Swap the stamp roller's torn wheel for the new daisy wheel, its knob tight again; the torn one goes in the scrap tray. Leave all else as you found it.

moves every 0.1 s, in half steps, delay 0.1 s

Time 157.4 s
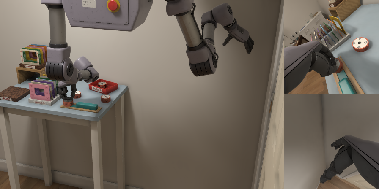C523 R615616672499588548598510484096t515488623i526605624m505606625r484606622l460602603e560610587 L404689677500600499590500456018t516468623i522435625m505435624r488457556l472460551e417618591

L499500497501614498500
L499500497503612499500
L498500499503612499500
L498500499501606498500t500488497
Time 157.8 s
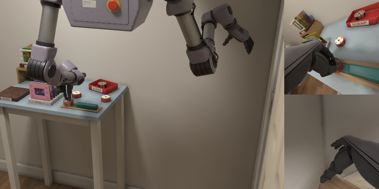C523 R615616672499588548598510484096t515488623i526605624m505606625r484606622l460602603e560610587 L404689677500600499531500405018t516468623i522435625m505435624r488457556l472460551e403614578

L498500499501602498500
L498500499501598498500
L499500502501598498500
L499502502498600499500
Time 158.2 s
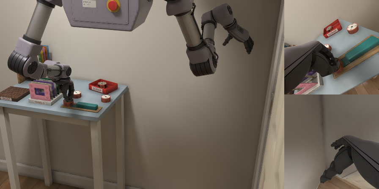C523 R615616672499588548598510483096t515488623i526605624m505606625r484606622l460602603e560610587 L404689677499600500461500408018t515468624i522436625m505435624r488457556l472460551e385609580

L499500502498604499500
L500500500499600497500
L500500500499586497500
L500500500499566497500
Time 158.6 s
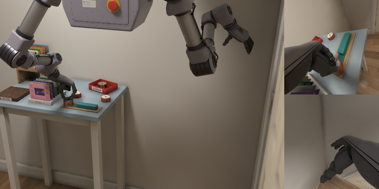C523 R615616672499588548598510483096t515488623i526605624m505606625r484606622l460602603e560610587 L403689677499600500410499455018t515469624i522436625m505435624r488457556l472460551e372604595

L502500501499534497500
hold
hold
hold
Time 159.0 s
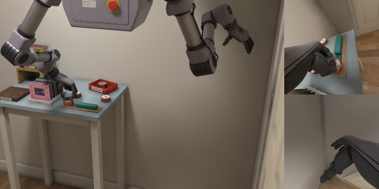C523 R615616672499588548598510483096t515488623i526605624m505606625r484606622l460602603e560610587 L403689677500600500403500476018t515469624i522436625m505435624r488457556l472460551e371604602

Lt500486495
hold
hold
L502502501500520500500
L502502501500540500500t502476491i499511497m500511496l500500501
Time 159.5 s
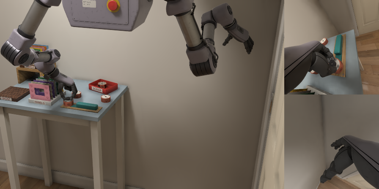C523 R615616672499588548598510483096t515488623i526605624m505606625r484606622l460602603e560610587 L403689677500600500403500477018t515469624i522437625m505435624r488457556l472460551e371604602

L501502503500556500500t505463482i499518493m500518492
L502502501500564500500t505462481i499518493
L503502502500570500500t505461480i498520492m500520491l500500499
L503502502500570500500t505461480
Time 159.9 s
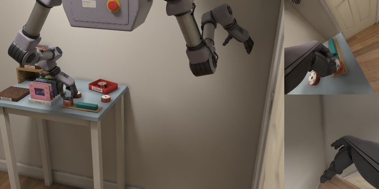C523 R615616672499588548598510483096t515488623i526605624m505606625r484606622l460602603e560610587 L403689677500600500402500517016t515468623i522438625m505436624r488457556l472460552e375606610

L503502502500572500500
L503502502499568502500t505462481i499518493m500519491
L503502502499558502500t504463482m500518491
L504502500498544499500t504465483i499517493m500517492
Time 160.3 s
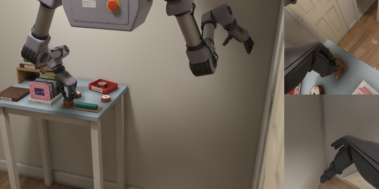C523 R615616672499588548598510483096t515488623i526605624m505606625r484606622l460602603e560610587 L403689677500600501421500561016t516469624i522438625m505437624r488457556l472460551e385610620

L504502500498526499500t502466484i499516494m500516493
Lt501467485m500515493
hold
Lt500468486
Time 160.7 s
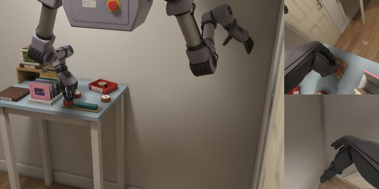C523 R615616672499588548598510483096t515488623i526605624m505606625r484606622l460602603e560610587 L403689677500600500431500573016t517469624i522438625m505437624r488457556l472460551e390611624

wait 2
Lt499483494i499508497m500507497
Lt500499500i500501500m500501500
Lt500501500i500499500m500499500
hold
Lt499500500i500499500m500499500
Li500499500m500499500
Lt499504500i500495500m500495500
Lt498507500i501492500m500494500r500502505l500501504
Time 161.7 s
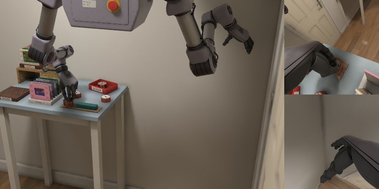C523 R615616672499588548598510483096t515488623i526605624m505606625r484606622l460602603e560610587 L403689677500600500431500573022t518472624i522435625m505435624r488457556l472460551e391611624

Lt497507500i501494500m500495501r500501505
Lt496506500i500495500r500501505l500501504
L500500500500494500500i500499501r500501505l500501505
L500500500500482500500t499501500i500499500r500501505l500501505
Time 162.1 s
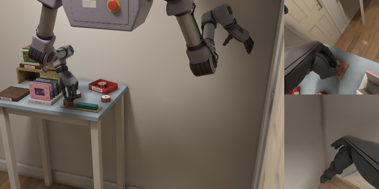C523 R615616672499588548598510483096t515488623i526605624m505606625r484606622l460602603e560610587 L404689677501600500431500573035t515478624i523428625m505430625r489459562l473461555e391611624

L498500499502464501500t501492499i500503499m500503499r500501502l500501503
L498500499500446500500t502485498i500506499m500506498r500500498l500500498
L498500499500440500500t502483497i499507499m500507498
L498500499500446500500t500504501i500499501m500497501r500500502l500500501
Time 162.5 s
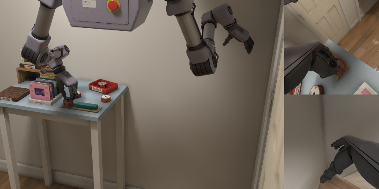C523 R615616672499588548598510484096t515488623i526605624m505606625r484606622l460602603e560610587 L403689677500600500413500550024t515471623i522432624m505434624r489460564l473462557e385610620

L502500497501464498500m500499502
L502500497501482498500m500502501
L500500500m500508500
L499500502500500500500m500505500
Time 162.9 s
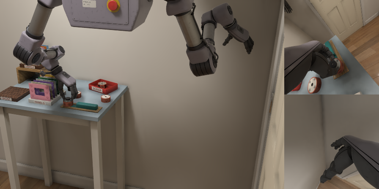C523 R615616672499588548598510483096t515488623i526605624m505606625r484606622l460602603e560610587 L404689677500600500405500530029t515476624i523430625m505435625r489460566l473462559e379608614

Lm500505500
L500500500t500496499i500502499m500501499
Lt501489498i500506499m500503498r500500498l500500498
Lt501483496i499508498m500505497r500500497
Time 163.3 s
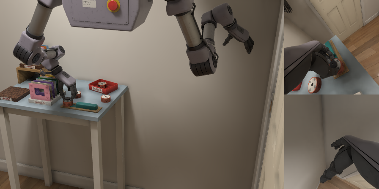C523 R615616672499588548598510483096t515488623i526605624m505606625r484606622l460602603e560610587 L404689677500600500405500530025t515475624i522431625m505439625r489460566l473462559e379608615

Lt501490498i500504499m500504498r500500497l500500497
Lt500495499i500501500m500506498r500500497
Lt501493499i500502500r500500497l500500498
Lt501492498m500507498r500500497l500500498
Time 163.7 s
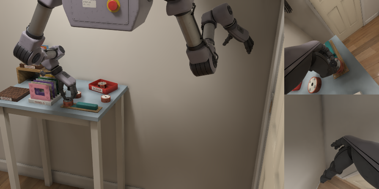C523 R615616672499588548598510483096t515488623i526605624m505606625r484606622l460602603e560610587 L404689677500600500405500530020t515471624i522435624m505439625r489460562l473462556e379608615

Lt501490498i500503500r500500497l500500498
Lt501489497i500504499m500508497r500499497l500499498
Lr500499497l500499498
Lt501488497i500504499m500509497l500499498
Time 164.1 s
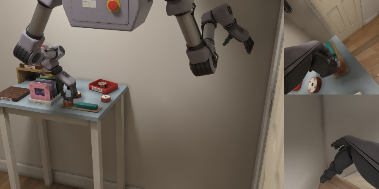C523 R615616672499588548598510483096t515488623i526605624m505606625r484606622l460602603e560610587 L404689677500600500405500530019t515471624i522436625m505440625r488459558l473462553e379608615

Lr500499498l500499498
Lm500508497
Lr500498499l500499499
L498502499500508500500t502479494i499508498m500512495r500499500
L498502499500524500500t503468487i499514495m500517491
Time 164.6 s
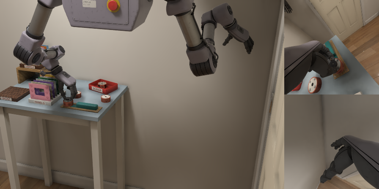C523 R615616672499588548598510483096t515488623i526605624m505606625r484606622l460602603e560610587 L404689677500600500405500531018t515471624i522436625m505440625r488457556l472460551e379608615

L500504500500540500500t503468487m500518491
L500504500500550500500t503466485i499517494m500519490
L501502498499556502500t503463482i498519493m500520489
L499502497499560502500
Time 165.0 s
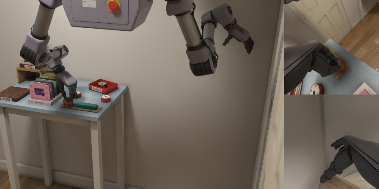C523 R615616672499588548598510483096t515488623i526605624m505606625r484606622l460602603e560610587 L404689678501600501417500556016t518469624i522435625m505442625r488457556l472460551e384610620

L499502497499554502500t499465483m500517490
L498502499499544502500t496467485i499518493m500515491
L498502499499530502500t495470487i499517494m500514493
Lt494471488m500513494
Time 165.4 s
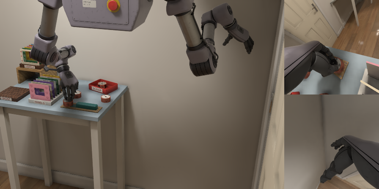C523 R615616672499588548598510483096t515488623i526605624m505606625r484606622l460602603e560610587 L404689678500600500441500581015t521469623i522435625m505443624r488457556l472460551e393612625

L499502497500504500500t493473489i499516495m500512494
Lt492474489i499515495
Lt492475490m500511494
Li499514495
